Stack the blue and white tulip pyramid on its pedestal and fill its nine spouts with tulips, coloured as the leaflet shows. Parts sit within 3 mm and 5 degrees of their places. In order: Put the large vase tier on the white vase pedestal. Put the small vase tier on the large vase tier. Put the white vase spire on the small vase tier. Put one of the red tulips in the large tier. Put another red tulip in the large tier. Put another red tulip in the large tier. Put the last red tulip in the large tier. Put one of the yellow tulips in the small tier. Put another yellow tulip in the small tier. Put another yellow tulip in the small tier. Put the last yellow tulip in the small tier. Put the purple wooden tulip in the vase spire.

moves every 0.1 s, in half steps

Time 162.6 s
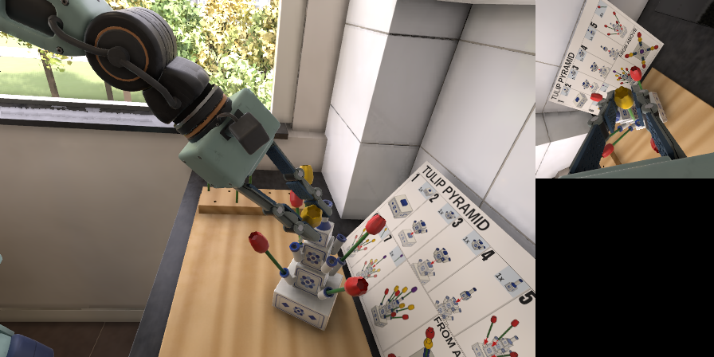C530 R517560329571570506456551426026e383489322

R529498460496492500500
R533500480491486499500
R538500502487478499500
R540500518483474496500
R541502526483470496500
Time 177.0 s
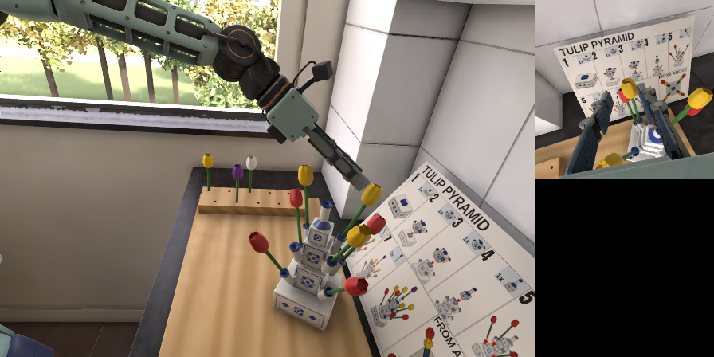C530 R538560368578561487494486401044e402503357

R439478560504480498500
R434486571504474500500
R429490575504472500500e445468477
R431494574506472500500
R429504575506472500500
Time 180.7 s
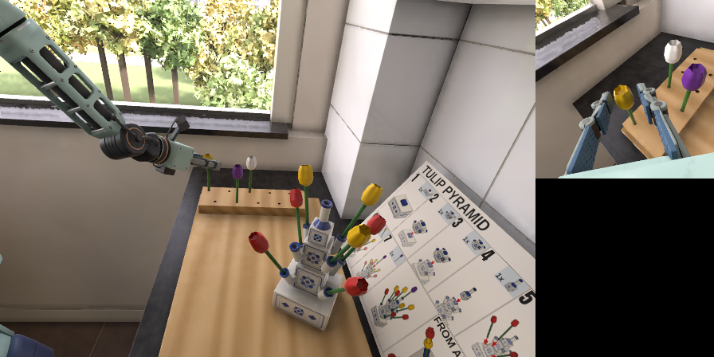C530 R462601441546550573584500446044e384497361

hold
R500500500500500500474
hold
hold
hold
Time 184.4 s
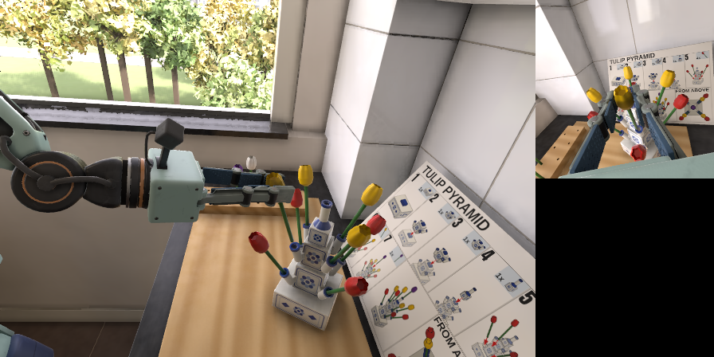C530 R505560348592518535536499407026e377487330

hold
hold
R503500501
R504502500
R506506500499500503500
R509512501
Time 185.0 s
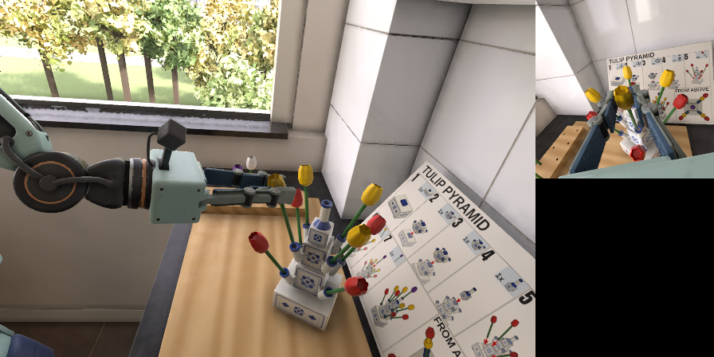C530 R506561348592519535536499407026e378488331

R509516501
R510522502
R508524503
R508524503
R508524503
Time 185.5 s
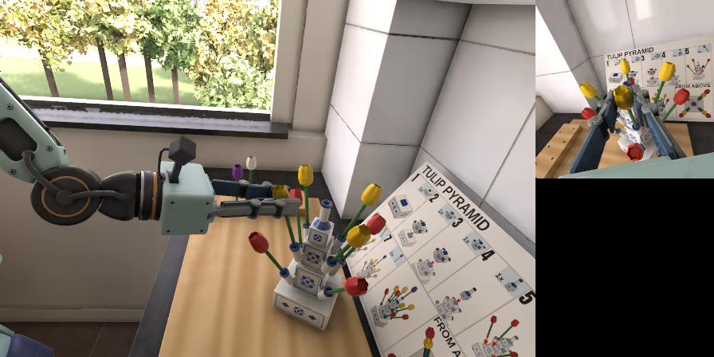C530 R508566348592519535536499407026e384490335

R508522503e523510523
R507516501
R505510502
hold
hold
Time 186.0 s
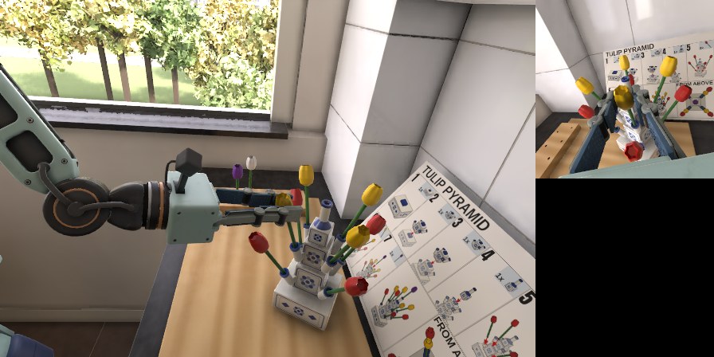C530 R510570349592519535536499407026e389491339

R502502499500500500500
hold
hold
hold
R500500500
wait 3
R500500500500500500518
hold
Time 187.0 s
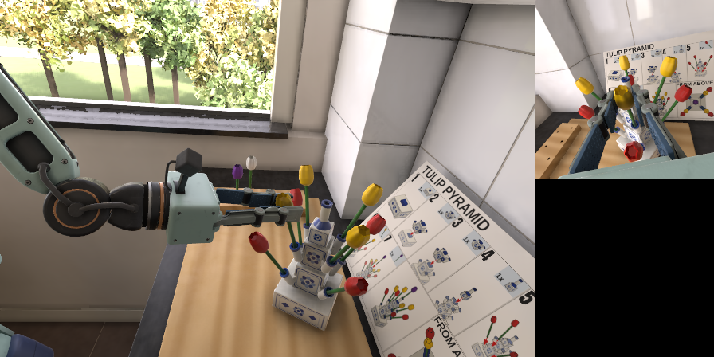C530 R510570349592519535536499407026e389491338

hold
hold
hold
hold
R492498497
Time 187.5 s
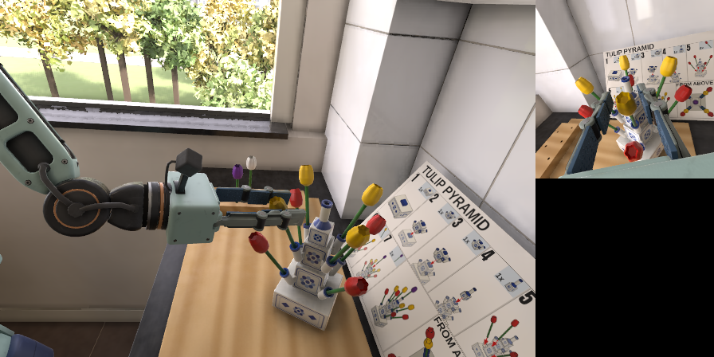C530 R510570349592519535536499407044e389491338

R482496492499500503500
R465486489
R450478484
R435474484500496500500
R430478493500490500500
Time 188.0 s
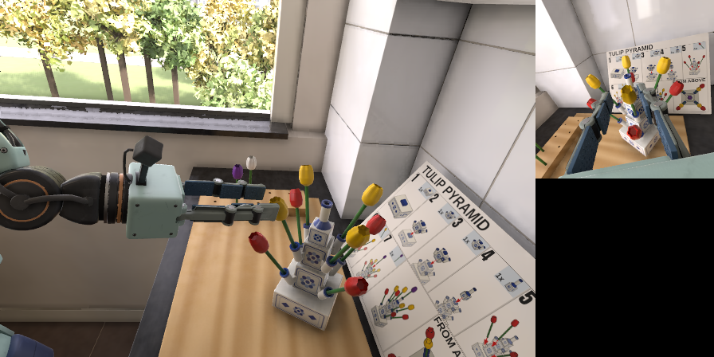C530 R497565345591520536537499407044e376487329

R444498521500486500500
R461520553499484503500
R477534579499484503500
R481540588501484502500
R484544591501484502500
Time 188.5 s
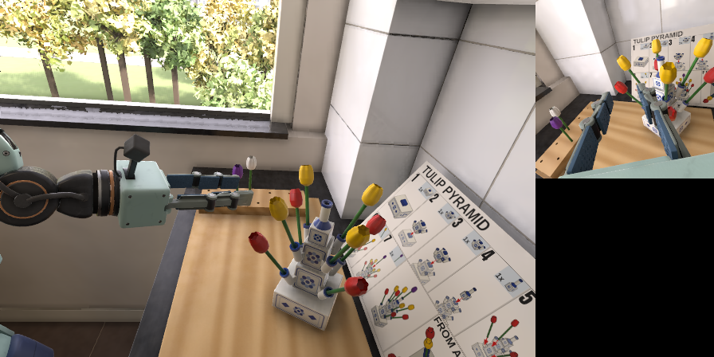C530 R488572362585521549550499414044e374487329

R485544593499484503500
R486542590498484501500
R485544593500484500500
R487544592501484502500
R484542591499484503500
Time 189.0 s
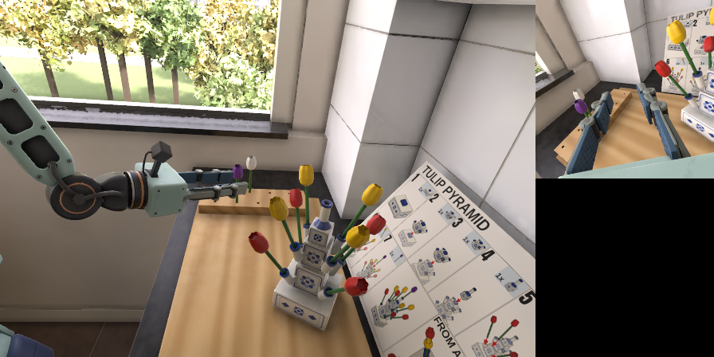C530 R484584388576523561562499422044e386491343

R483542589499484503500
R485542589500484500500
R486544590500484500500
R486540586501484502500
R486534575501486502500
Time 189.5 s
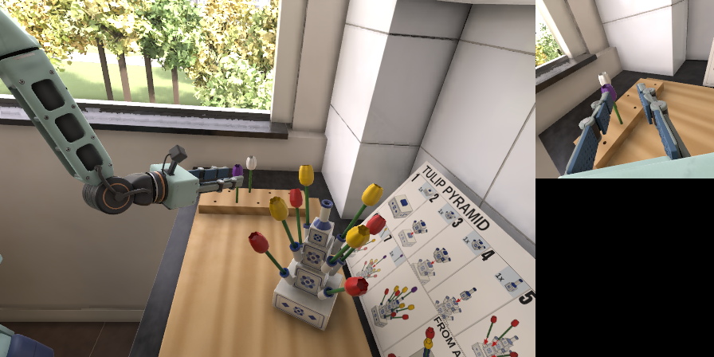C530 R480595412566523571573500432044e394499358

R489528557498490501500
R493520540498492501500
R497512523
R498504510
hold
